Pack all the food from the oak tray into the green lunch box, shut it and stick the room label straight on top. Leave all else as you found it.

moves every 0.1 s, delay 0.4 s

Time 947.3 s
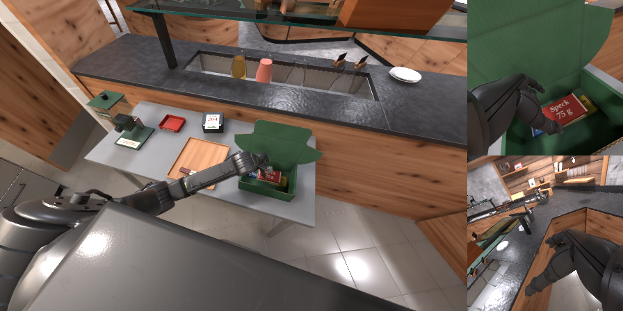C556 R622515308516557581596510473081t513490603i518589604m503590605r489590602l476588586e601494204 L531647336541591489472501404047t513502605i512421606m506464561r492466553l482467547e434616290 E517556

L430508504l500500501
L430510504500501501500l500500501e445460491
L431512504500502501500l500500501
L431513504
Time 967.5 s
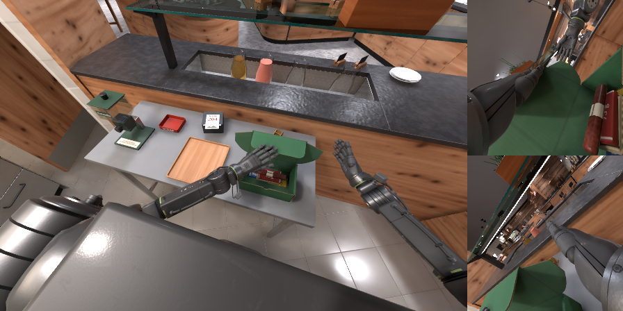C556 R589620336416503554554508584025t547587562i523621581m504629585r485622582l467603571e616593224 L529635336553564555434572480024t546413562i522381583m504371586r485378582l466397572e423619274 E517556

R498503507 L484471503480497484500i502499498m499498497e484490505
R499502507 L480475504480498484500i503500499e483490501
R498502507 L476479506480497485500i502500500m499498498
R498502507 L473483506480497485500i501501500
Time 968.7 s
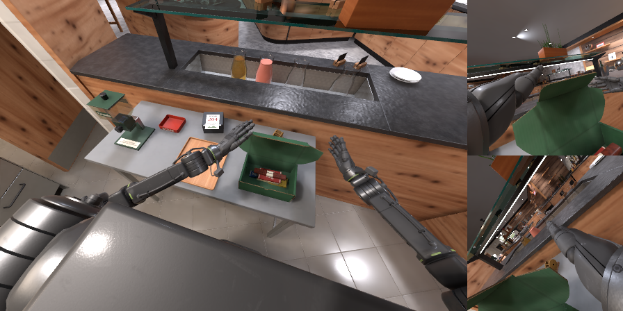C556 R588623344416503554554508584025t547587562i523621581m504629585r485622582l467603571e614595231 L511613340581556518472564428024t546413562i523382584m504371586r485378582l466397572e406607277 E517556

R497502507 L490504527480497485500
R496502506 L495506530480497485500i500500499
R496502506 L499509531480497485500i500500499
R495502505 L502511531480497485500
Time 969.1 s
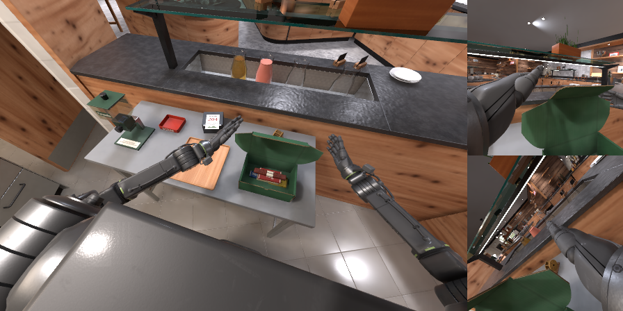C556 R588623346416503554554508584025t547587562i523621581m504629585r485622582l467603571e613596233 L506613345588547511483551416023t546413562i522383585m504371586r485378582l466397572e403605277 E517556

R494501505 L505513530480497485500i500501500
R493500503 L508514528480497486500i500497496
R492499502 L511516526480497486500
R492499502 L514518524480497486500
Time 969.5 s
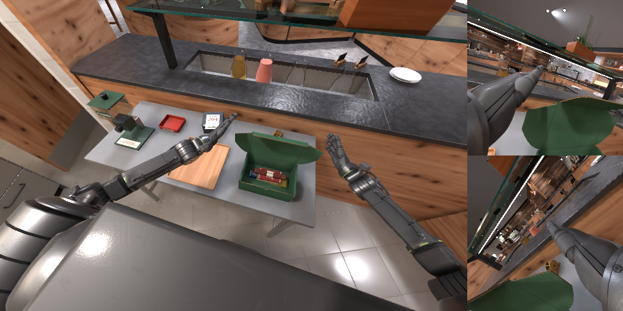C556 R587624348416503554554508584025t547587562i523621581m504629585r485622582l467603571e612597235 L505615356595531503494531405023t546413562i522382585m504371586r485378582l466397572e405603284 E517556

R491499502 L517520522480497485500
R492499501 L517519519481497486500i500501500
R494499500 L513514513486498490500i500498497
L507508507
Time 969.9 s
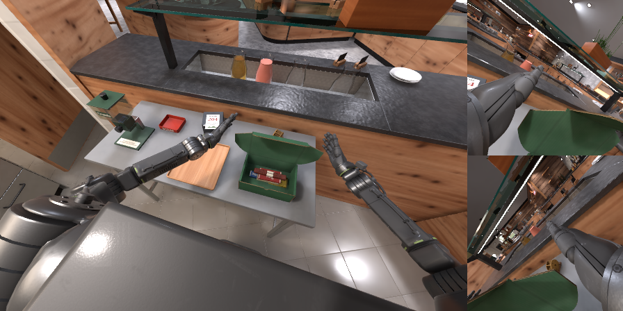C556 R585625349416503554554508584025t547587562i523621581m504629585r485622582l467603571e611597236 L507619363598517501499512401023t546413562i522382585m504371586r485378582l466397572e409603290 E517556

R498499499 L502502502497499498500
hold
hold
hold
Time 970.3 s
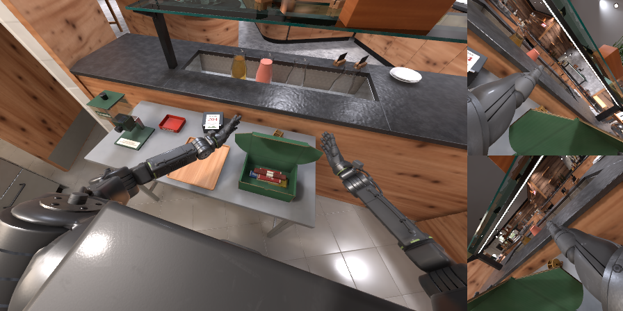C556 R582625350416503554554508583025t547587562i523621581m504629585r485622582l467603571e610598236 L512624369600503501502493400023t546413562i522383586m504371586r485378582l466397572e416604295 E517556

R490500509501506500500 L515500503501495501500
R482500516500511499500 L526500506501490501500i500501500
R480500514500511500500 L526500503500490501500i501498497
R484499505500508500500 L517500498
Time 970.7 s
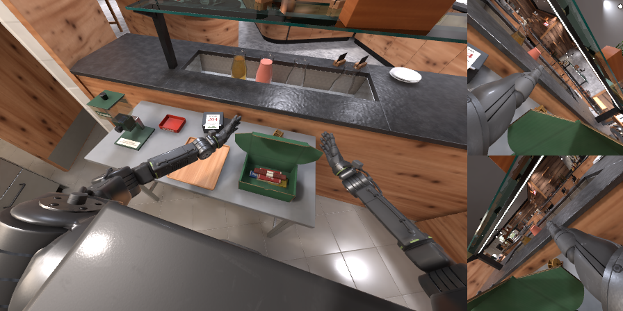C556 R582624350416503554554508583025t547587562i523621581m504629585r485622582l467603571e610598237 L513625370600503502502491400023t546413562i522382585m504371586r485378582l466397572e417605296 E517556

R489499495500504500500 L506500491
R490498488 L501499486
R490498484500501500500 L499498481
R488497482500502500500 L500497478500498499500
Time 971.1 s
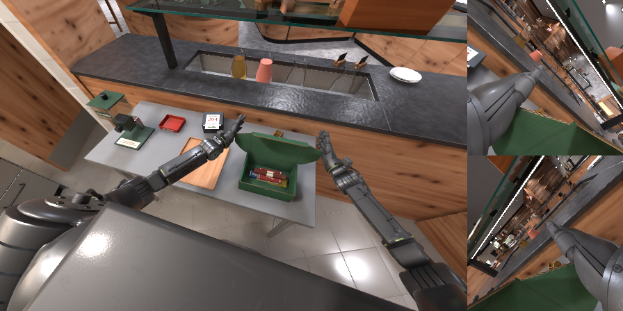C556 R577625354422503562562508578025t547587562i523621581m504629585r485622582l467603571e603605237 L520625371599504510511492401023t546413562i522383586m504371586r485378582l466397572e428614290 E517556

R484497481500503500500 L502497475500497499500
R480497481501504500500 L505497474500496499500
R477498482501505501500 L509498473500495499500
R476500484501506501500 L511500474500494499500
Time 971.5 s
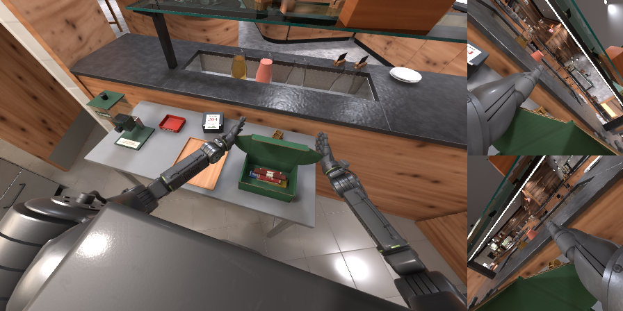C556 R576625350423504564564508577025t547587562i523621581m504629585r485622582l467603571e602607232 L519625367599505511512492401023t546413562i522382585m504371586r485378582l466397572e428617284 E517556

R475504487500506501500 L513504476500493500500
R474508490500507500500 L515508478500492500500
R475512494500508500500 L516512482500492500500
R476515497500509500500 L518514485500491500500i500501500
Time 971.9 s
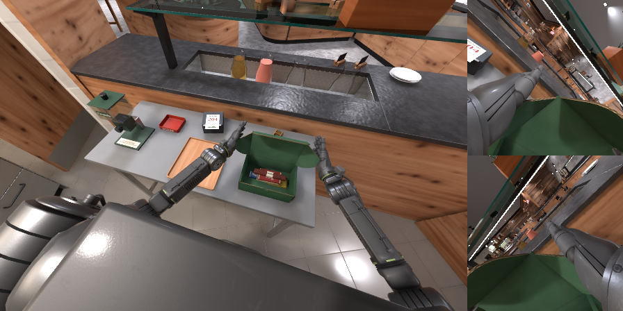C556 R570624345426504567567507574025t547587562i523621581m504629585r485622582l467603571e596613225 L521624359599505515516492402023t546413562i522382585m504371586r485378582l466397572e433622273 E517556

R475516502500509500500t502500500 L522515488500491500500t499500500i500498497
R473516503500509499500 L524516488501491500500
R476514494501507499500 L517514482502493499500t501500500i500496495e531500471
R480511482502504499500t498501500 L506510474e511499470
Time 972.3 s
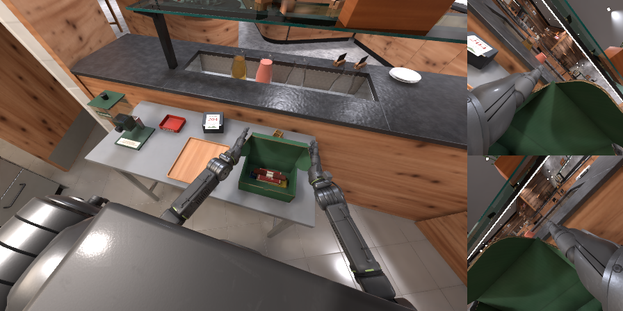C556 R563627343431505573573507568025t547587562i523621581m504629585r485622582l467603571e583620222 L526627354597505523524492403023t546413562i522382585m504371586r485378582l466397572e445626261 E517556

R484508472504501499500t497501501 L498508467503498498500
R485508468505500499500 L495508464504500498500t497500502
R486510469505500499500t497500503 L495510466505500498500
R487513471505499499500 L495512469505501499500t498501503i500498498
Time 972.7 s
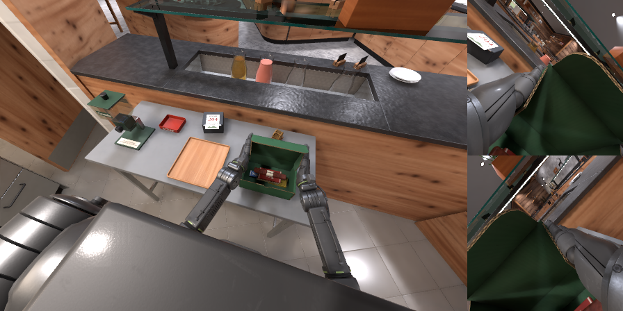C556 R556631341438505578578506562025t550587560i523621581m504629585r485622582l467603571e567625218 L530632349595505532532493406023t549413560i522382585m504371586r485378582l466397572e455627251 E517556

R489516472504498497500 L494515471505503501500t498501504i500498497
R490518472502495494500t497499503 L493517472505505504500
R494517474500491490500t498499504 L490517475506509509500i500498497
R498516478497487485500 L489516480506513514500t500502504i501497496
